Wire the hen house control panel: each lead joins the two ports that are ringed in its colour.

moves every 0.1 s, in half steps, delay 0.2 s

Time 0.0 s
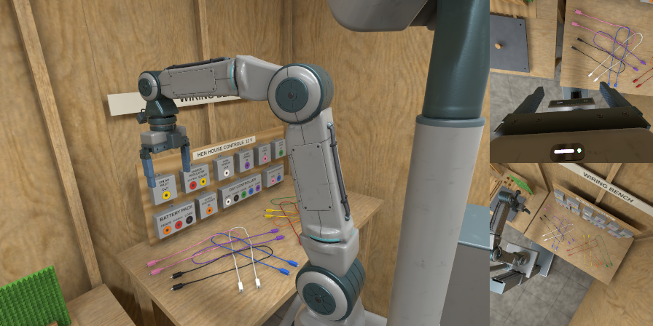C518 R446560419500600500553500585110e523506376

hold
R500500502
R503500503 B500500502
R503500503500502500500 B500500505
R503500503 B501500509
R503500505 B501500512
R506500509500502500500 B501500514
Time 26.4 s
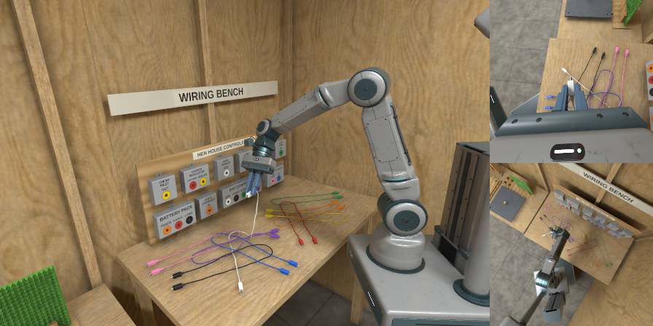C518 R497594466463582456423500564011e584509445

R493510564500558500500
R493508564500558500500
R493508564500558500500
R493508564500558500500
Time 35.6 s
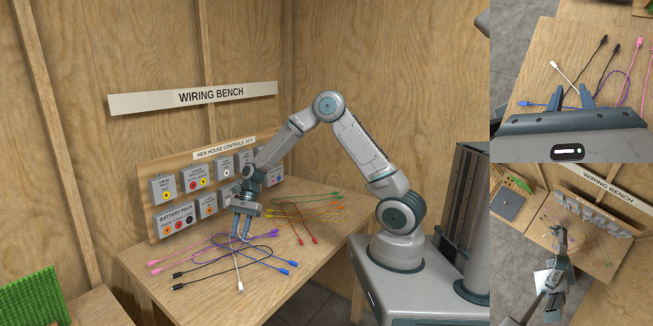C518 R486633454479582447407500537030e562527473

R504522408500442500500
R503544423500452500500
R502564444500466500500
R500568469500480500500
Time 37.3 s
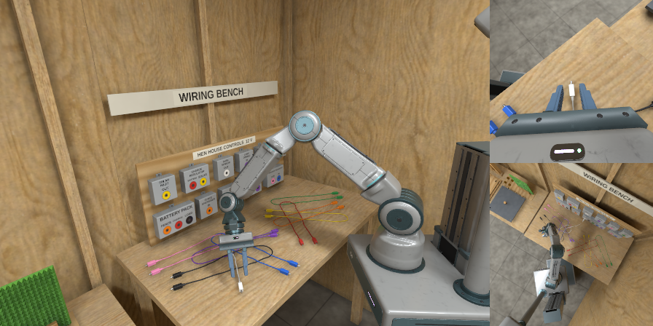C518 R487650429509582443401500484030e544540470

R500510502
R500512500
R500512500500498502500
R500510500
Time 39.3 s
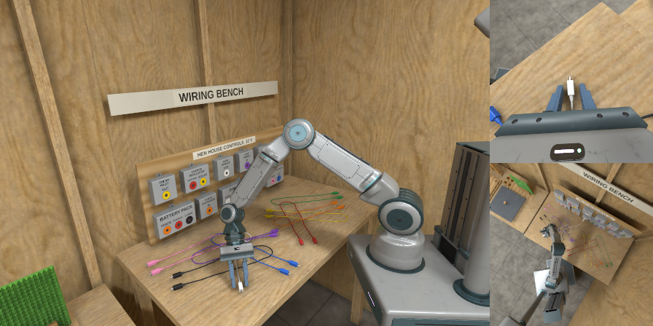C518 R487660430509582444401499484030e540546473

hold
hold
hold
hold
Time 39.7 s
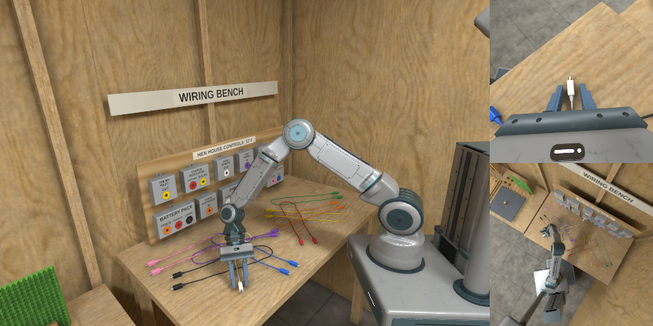C518 R487660430509582444401500484030e540547473

hold
R502500500500500500469
hold
hold
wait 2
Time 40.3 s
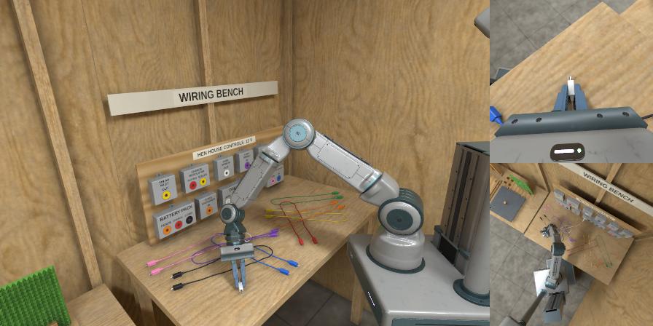C518 R487660429509582444401500484011e540546473

hold
R500480500
R500458500
R499430504500502500500
R501414512500506500500
R501402527498514499500
R502398541498522499500
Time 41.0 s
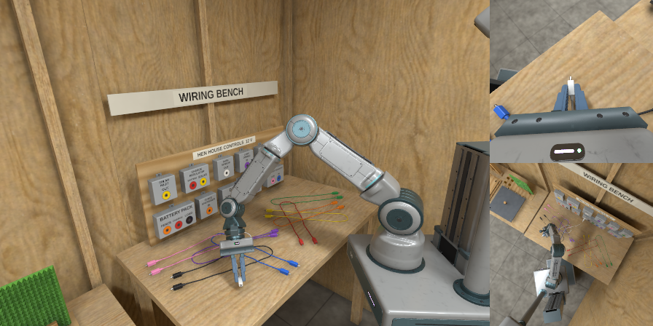C518 R487651430508582444401499485011e546539471

R502400555500530500500
R502406564500534500500
R502418574500542500500
R500432582500550500500
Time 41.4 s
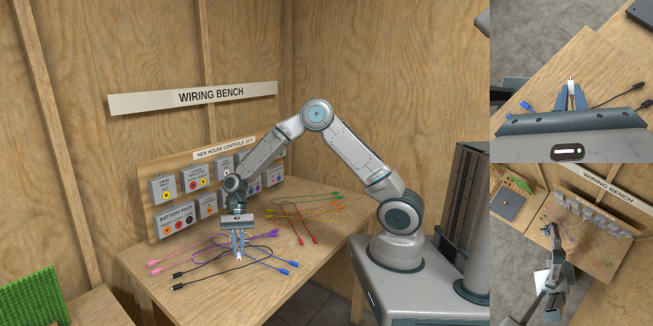C518 R487631439499582443400499501011e559527470

R501450586500554500500
R501466586500556500500
R501482586498558499500
R499486587500558500500
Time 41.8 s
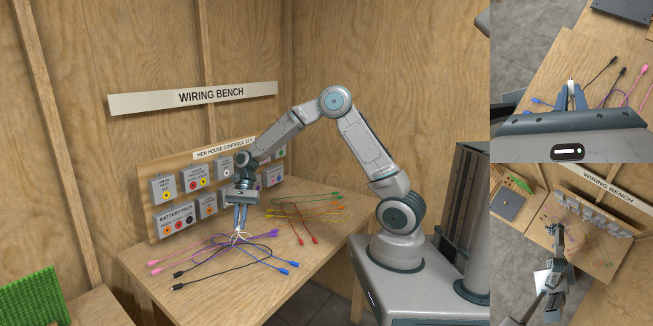C518 R487618455480582447406500535011e571519469

R501486584500558500500
R501486584500556500500
R501488584500558500500
R501488584502558500500
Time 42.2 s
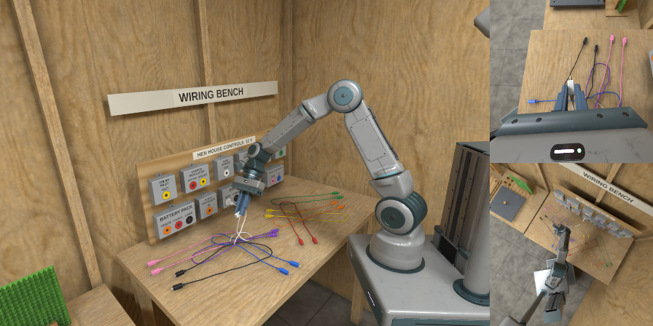C518 R487615472460582458428500569011e578516468

R500486582502558500500
R502486582500556500500
R501486584500556500500
R501486584500558500500
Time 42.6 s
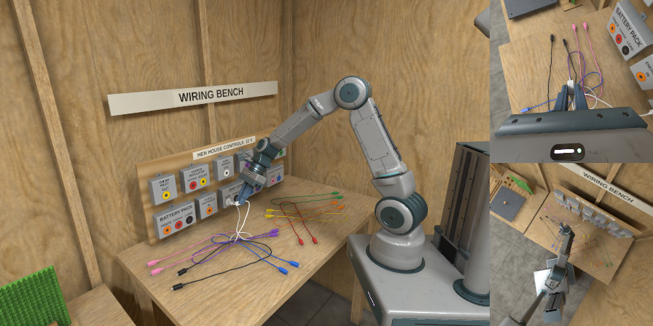C518 R487612489448582477461500592011e581514466

R500486582500558500500
R501486584500558500500
R501486584502558500500
R501486584502558500500
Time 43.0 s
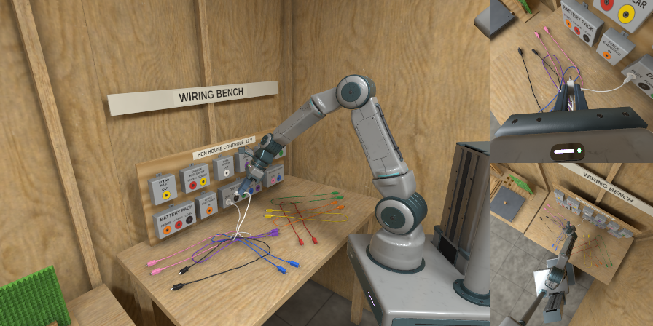C518 R487610506443582499500501600012e581513463

R500486582500558500500
R501486584500558500500
R497490585500556500500
R491494587500554500500
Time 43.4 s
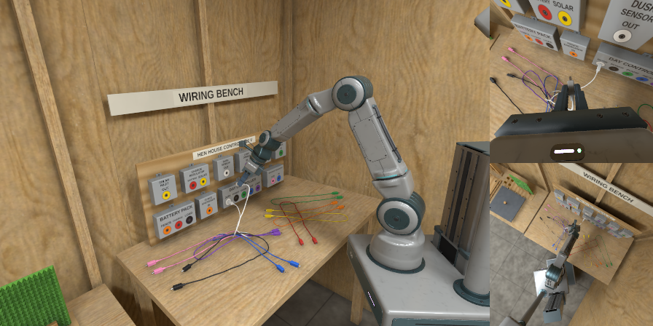C518 R487607521446582519534500594012e577514461

R478502584500542500500
R465508575502528500500
R465512556502516500500
R472512538
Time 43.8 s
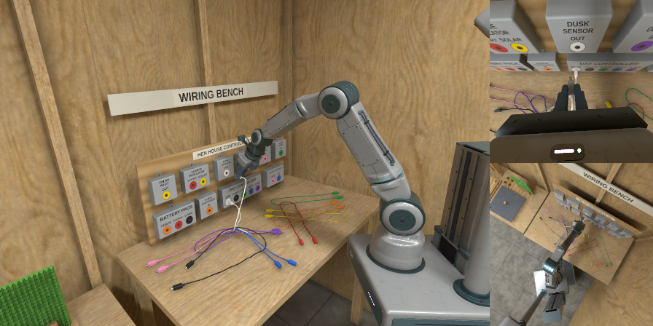C518 R484607540458583537567500575012e561521460

R486506518
R496502507
hold
hold
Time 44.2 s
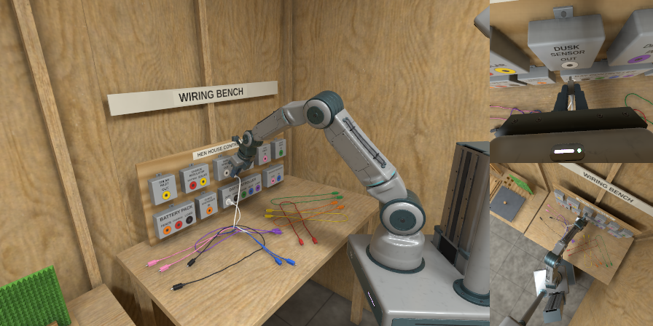C518 R479608547460582540570500571012e557525462

R498500500
R495498505
R494496508
R492496510
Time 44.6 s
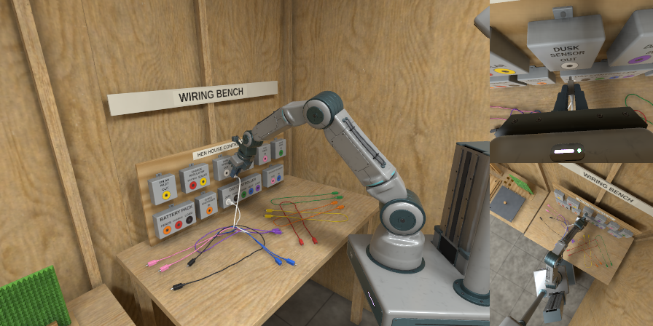C518 R479609547460582540570500571012e556526463

R492496508
R492498508
R492500508
R492502508
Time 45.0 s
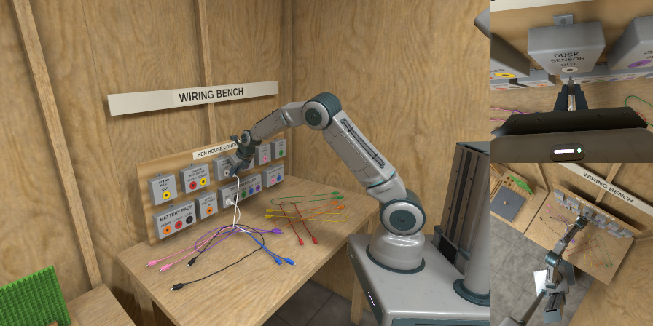C518 R477608549459582540570500571012e555527464

R490500509
R490498509
R492500508
R490500509500500502500
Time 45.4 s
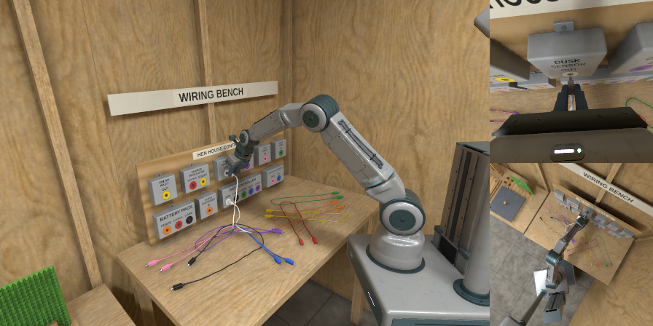C518 R476608550460582540570500571012e554528465

R490500511
R488500511
R485500514
R484500517
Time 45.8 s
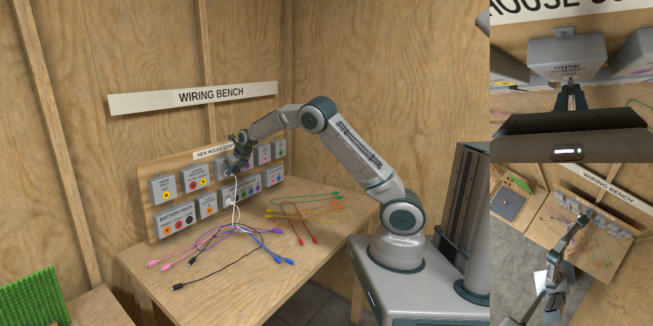C518 R475608551460583540570500571012e553530466

R480500519
R482500517
R480500519
R497502503500500500500
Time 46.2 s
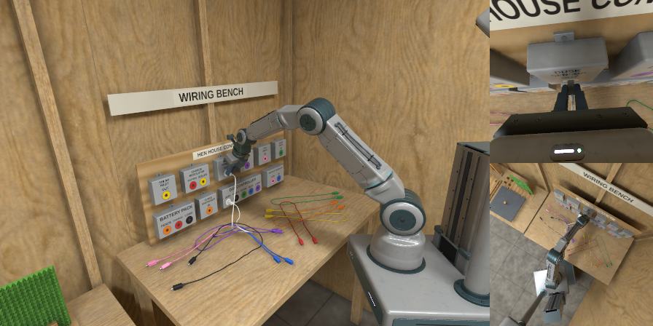C518 R474608552460583539570500571011e552532467

R497502503502500501500
hold
hold
hold
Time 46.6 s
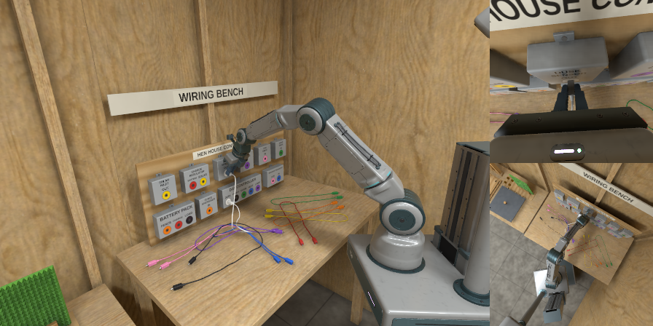C518 R474608552460583539570500571011e552531467

hold
R499500502502500501500
R500500500
hold
R500500500500498502500
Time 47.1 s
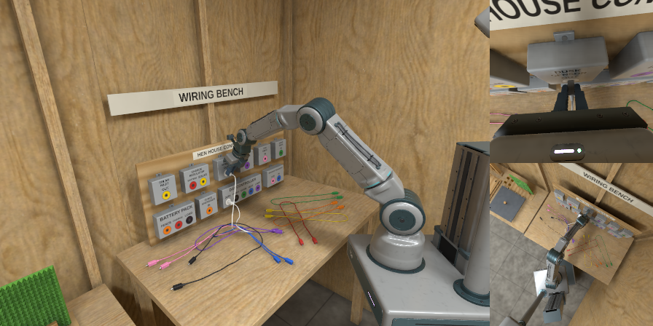C518 R474608552460582540571500571011e552530466

hold
hold
hold
R500500500500500500519
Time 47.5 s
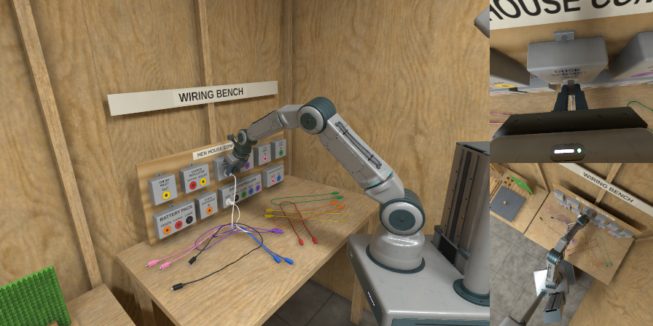C518 R474608552459582540570500571011e553530467

hold
hold
hold
R503490497
R508474492
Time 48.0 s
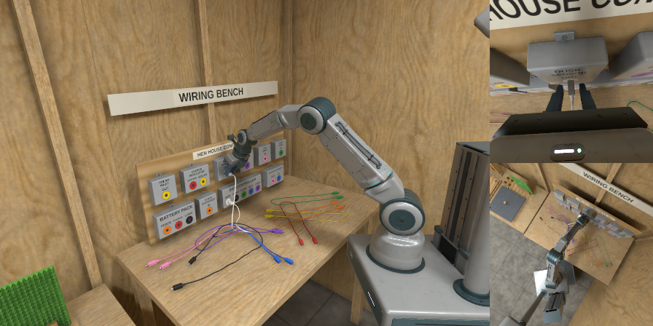C518 R474608552459582540570500571030e553530467

R520454481
R532442465
R529450443500488500500
R507476422500470500500
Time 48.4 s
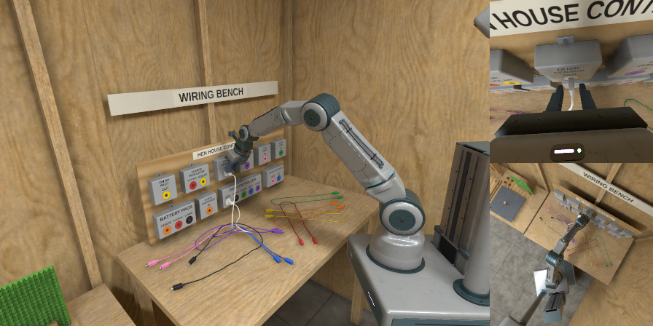C518 R477600549459582540570500571030e557525463

R482506414500452498500
R466524416500446498500
R459532418500444500500
R456534416500442500500
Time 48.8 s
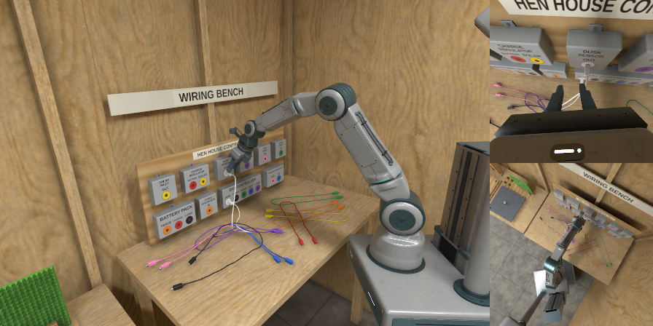C518 R476599533450582527548500588030e566519461

R457534418500442500500
R457536418500442500500
R457536418500442500500
R457534418500442500500
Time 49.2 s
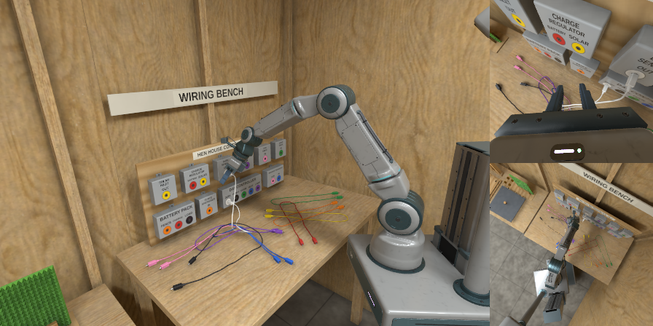C518 R468605518444582509515500599030e567520465

R457534418500444500500
R457534418500444500500
R455534419500442500500
R457534418498442500500
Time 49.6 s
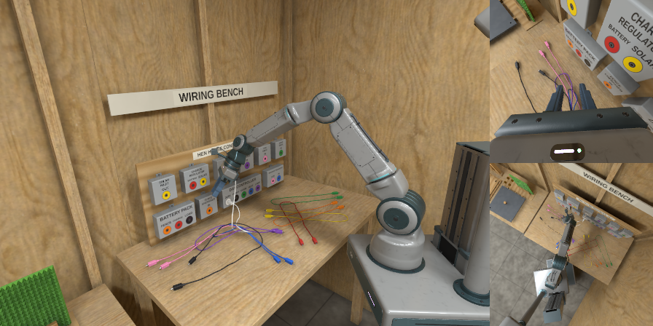C518 R459613499446582484471500596030e562527473

R457536418498442500500
R456534416500444500500
R456538416500444500500
R457546418500444500500
